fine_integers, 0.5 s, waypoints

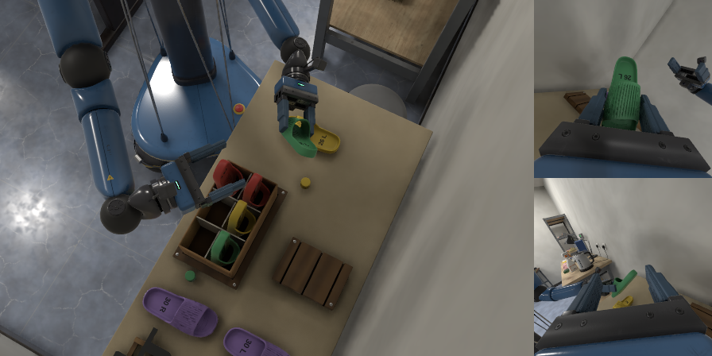R 648 62 397, -26 96 -6, 96 26 -11, 76. L 534 231 240, 97 -21 13, -25 -87 42, 56. Base. Camera 1005 60 1367, -31 7 -95, 21 98 0
64802,6197,39744,-11111,-12973,-9052,7588,53418,23055,23985,17932,2011,19422,5633,0,0,0

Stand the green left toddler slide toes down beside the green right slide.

64841,6214,39682,-11132,-12967,-9050,7588,58443,18765,29755,14394,-3954,17740,5366,11,-8,0
